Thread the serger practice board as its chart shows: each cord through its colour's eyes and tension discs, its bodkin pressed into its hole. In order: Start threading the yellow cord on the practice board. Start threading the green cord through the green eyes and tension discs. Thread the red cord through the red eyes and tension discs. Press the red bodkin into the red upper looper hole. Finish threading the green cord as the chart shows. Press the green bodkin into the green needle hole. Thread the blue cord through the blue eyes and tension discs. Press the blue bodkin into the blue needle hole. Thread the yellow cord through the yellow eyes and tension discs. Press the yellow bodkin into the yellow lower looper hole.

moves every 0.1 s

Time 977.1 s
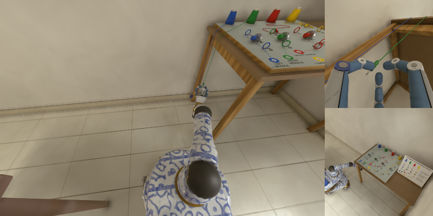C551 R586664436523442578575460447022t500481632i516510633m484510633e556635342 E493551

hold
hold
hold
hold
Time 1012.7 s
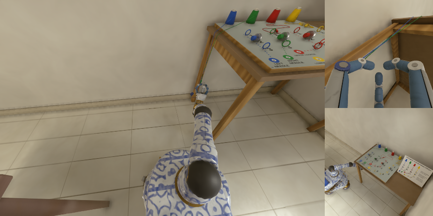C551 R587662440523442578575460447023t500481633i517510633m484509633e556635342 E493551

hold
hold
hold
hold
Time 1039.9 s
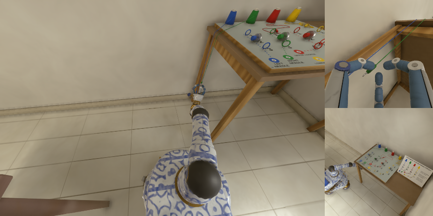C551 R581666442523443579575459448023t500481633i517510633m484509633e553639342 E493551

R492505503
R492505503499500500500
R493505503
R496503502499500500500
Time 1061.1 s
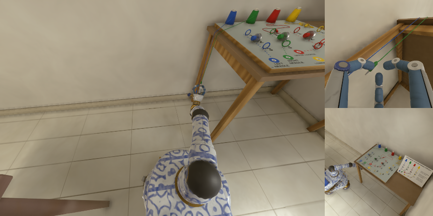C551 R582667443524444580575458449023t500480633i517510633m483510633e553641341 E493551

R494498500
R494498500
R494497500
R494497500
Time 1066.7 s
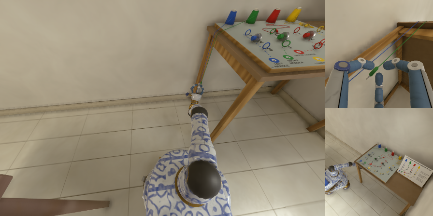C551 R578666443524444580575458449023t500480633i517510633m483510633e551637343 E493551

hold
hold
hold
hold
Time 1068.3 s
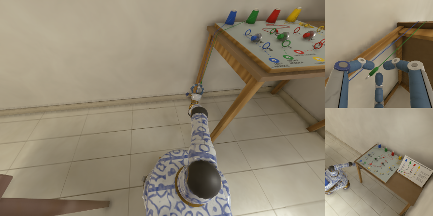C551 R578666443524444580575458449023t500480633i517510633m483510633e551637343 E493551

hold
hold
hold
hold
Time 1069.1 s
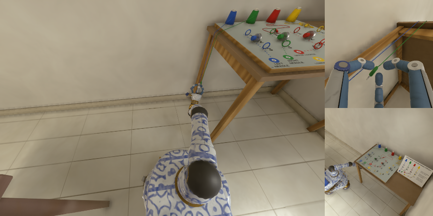C551 R578666443524444580575458449023t500480633i517510633m483510633e551637343 E493551

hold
R503501499
R506503498
R508504498
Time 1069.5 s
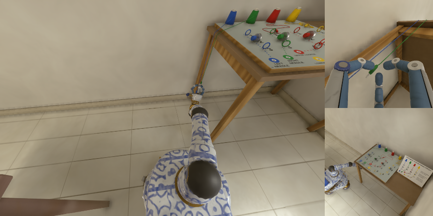C551 R580667442523444580575458449023t500480633i517510633m483510633e552638343 E493551

R508504499
R508503499
R508503499
R507504499
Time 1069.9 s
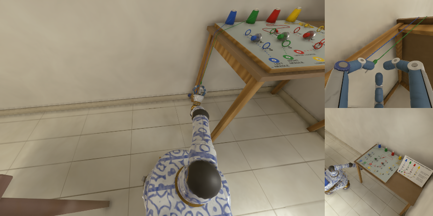C551 R583668442524444580575458449023t500480633i517510633m483510633e553641341 E493551

R507504498
R508503498
R508503499
R508504499
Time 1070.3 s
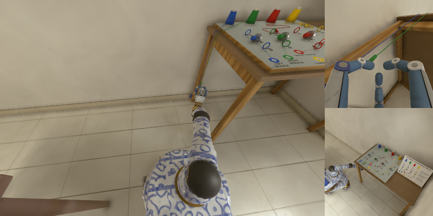C551 R587670441524444580575458449023t500480633i517510633m483510633e555643340 E493551

R508504498
R508503498
R508503499
R508503499
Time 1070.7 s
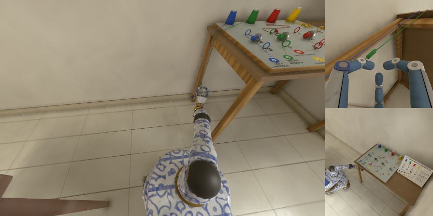C551 R590671440523444580575458449023t500480633i517510633m483510633e557646339 E493551

R507503498
R504502499
hold
hold
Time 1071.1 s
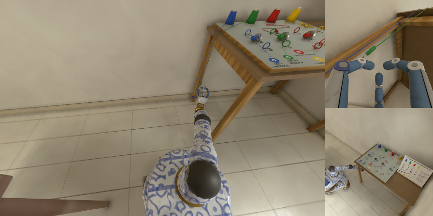C551 R591672440523444580575458449023t500480633i517510633m483510633e557648337 E493551

hold
hold
hold
hold
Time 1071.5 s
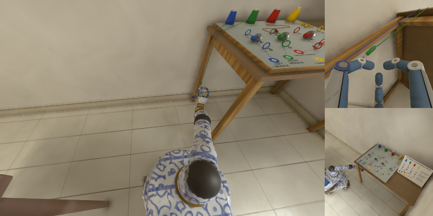C551 R591672440524444580575458449023t500480633i517510633m483510633e557648338 E493551

hold
hold
hold
hold
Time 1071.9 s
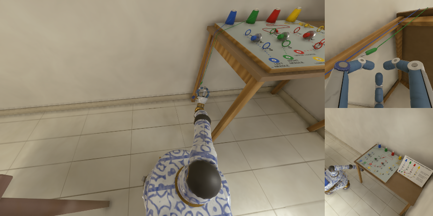C551 R591672440524444580575458449023t500480633i517510633m483510633e557648338 E493551

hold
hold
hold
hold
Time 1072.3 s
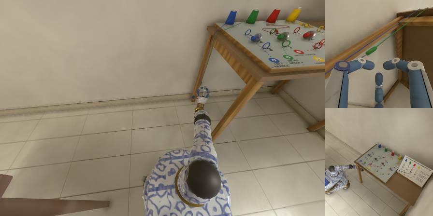C551 R591672440524444580575458449023t500480633i517510633m483510633e557648338 E493551

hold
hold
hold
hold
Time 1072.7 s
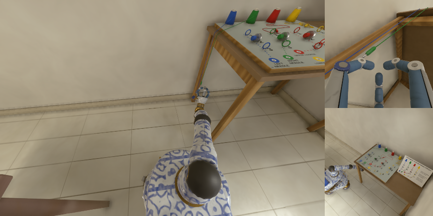C551 R591672440524444580575458449023t500480633i517510633m483510633e557648338 E493551

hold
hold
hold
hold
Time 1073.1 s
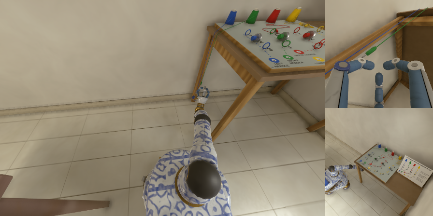C551 R591672440524444580575458449023t500480633i517510633m483510633e557648338 E493551

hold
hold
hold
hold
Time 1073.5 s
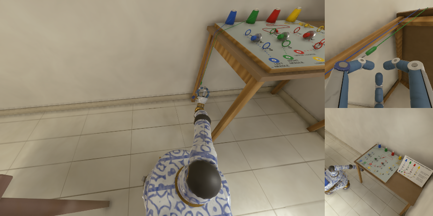C551 R591672440524444580575458449023t500480633i517510633m483510633e557648338 E493551

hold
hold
R498499501
R495499502
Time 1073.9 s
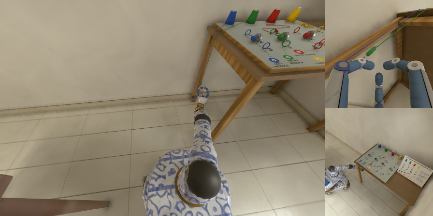C551 R591672440524444580575458449023t500480633i517510633m483510633e557648338 E493551

R493498502
R493497502
R493497503
R493497504
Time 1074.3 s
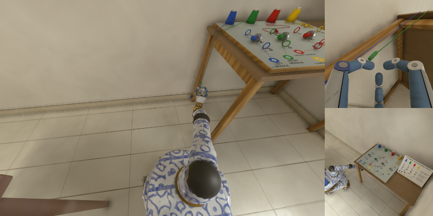C551 R588671442524444580575458449023t500480633i517510633m483510633e556647339 E493551

R494496504
R494496505
R495496505
R496496505
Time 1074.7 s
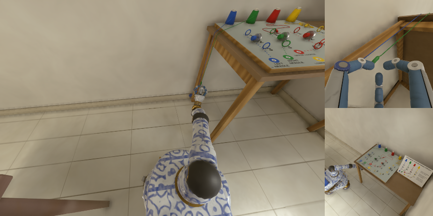C551 R585669444524444580575458449023t500480633i517510633m483510633e554646339 E493551

R497495506
R497495507
R498495507
R499495506
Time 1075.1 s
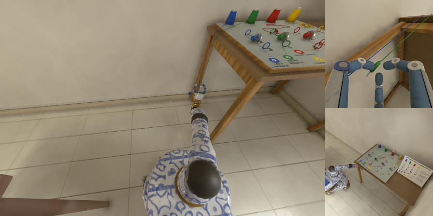C551 R584667447524444580575458449023t500480633i517510633m483510633e553647339 E493551

R500496506
R501496506
R501496505
R501497504
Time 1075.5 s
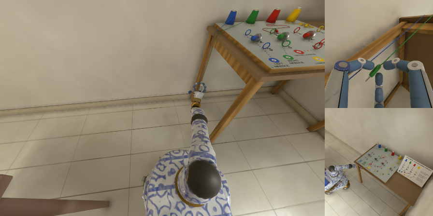C551 R585666449524444580575458449023t500480633i517510633m483510633e553649338 E493551

R501498502
hold
hold
hold
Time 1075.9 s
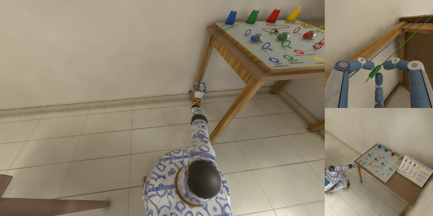C551 R585665449524444580575458449023t500480633i517510633m483510633e553649338 E493551

hold
hold
hold
hold
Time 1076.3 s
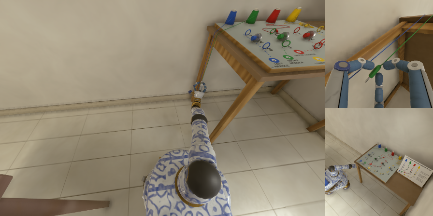C551 R585665449524444580575458449023t500480633i517510633m483510633e553649338 E493551

hold
hold
hold
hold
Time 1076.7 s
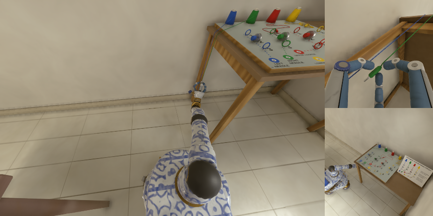C551 R585665449524444580575458449023t500480633i517510633m483510633e553649338 E493551

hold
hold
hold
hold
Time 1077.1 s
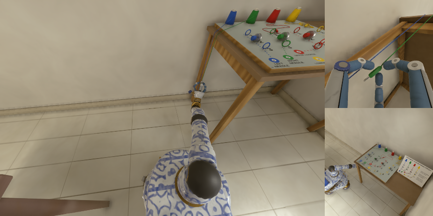C551 R585665449524444580575458449023t500480633i517510633m483510633e553649338 E493551

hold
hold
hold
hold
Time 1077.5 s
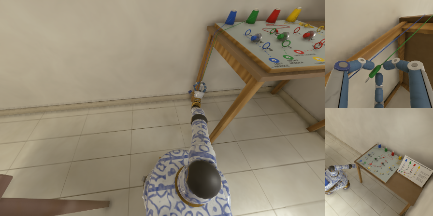C551 R585665449524444580575458449023t500480633i517510633m483510633e553649338 E493551

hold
R500499500
hold
hold
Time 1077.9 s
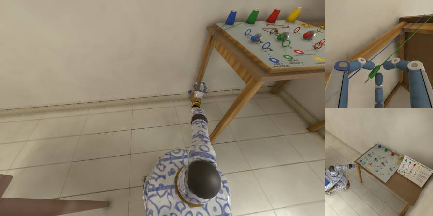C551 R585665449524444580575458449023t500480633i517510633m483510633e553649338 E493551

hold
hold
hold
hold
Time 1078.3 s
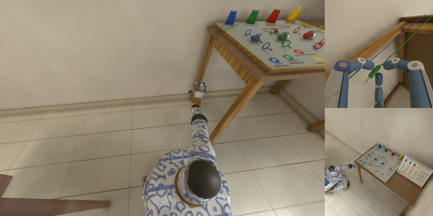C551 R585665449524444580575458449023t500480633i517510633m483510633e553649338 E493551

hold
hold
hold
hold
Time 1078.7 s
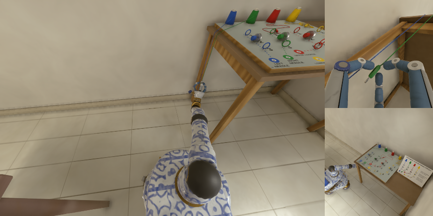C551 R585665449524444580575458449023t500480633i517510633m483510633e553649338 E493551

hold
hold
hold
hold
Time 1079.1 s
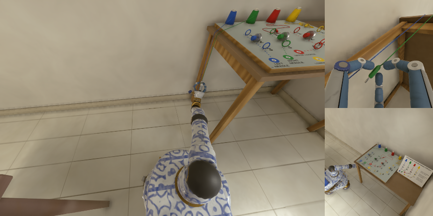C551 R585665449524444580575458449023t500480633i517510633m483510633e553649338 E493551

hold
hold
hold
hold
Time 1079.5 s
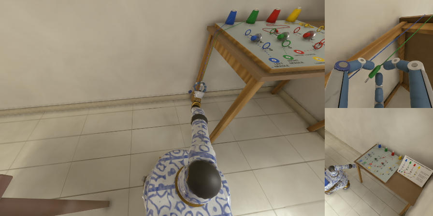C551 R585665449524444580575458449023t500480633i517510633m483510633e553649338 E493551

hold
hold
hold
Rt500502500i499499500m501499500
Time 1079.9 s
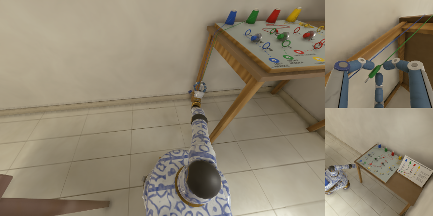C551 R585665449524444580575458449023t500480633i517510633m483510633e553649338 E493551

Rt500506500i495497500m504497500
hold
Rt500505500i495498500m504497500
Rt500500499i499499499m501499499
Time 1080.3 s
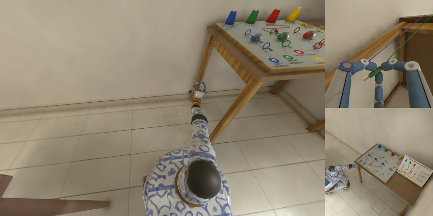C551 R585665449524444580575458449013t500486633i512507633m487508633e553649338 E493551

Rt500502498i496498497m504498497
Rt500504497i494497496m506496496
Rt500505497i493496496m507496496
Ri495497497
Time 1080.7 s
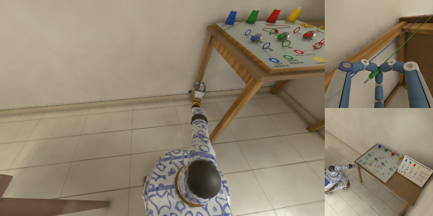C551 R585665449524444580575458449009t500487631i510506631m489507631e553649338 E493551

Rt500504498m505497497
Rt500502500i497498498m503498499
hold
Rt500502499m502497499
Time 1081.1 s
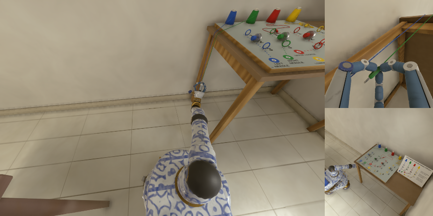C551 R585665449524444580575458449009t500487632i510506632m489507632e553649338 E493551

Ri497498497
hold
hold
hold
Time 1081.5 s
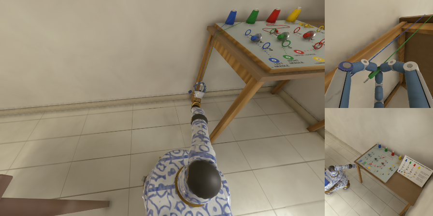C551 R585665449524444580575458449009t500487632i510506631m488507632e553649338 E493551

hold
hold
hold
hold
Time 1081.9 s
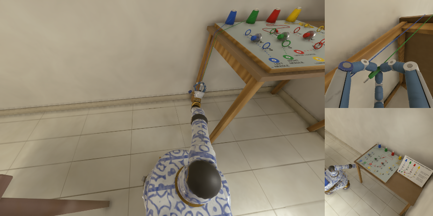C551 R585665449524444580575458449009t500487632i510506631m488507632e553649338 E493551

hold
hold
hold
hold
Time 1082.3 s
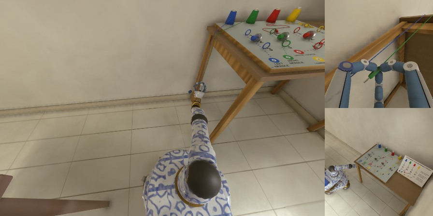C551 R585665449524444580575458449009t500487632i510506631m488507632e553649338 E493551

hold
hold
hold
hold
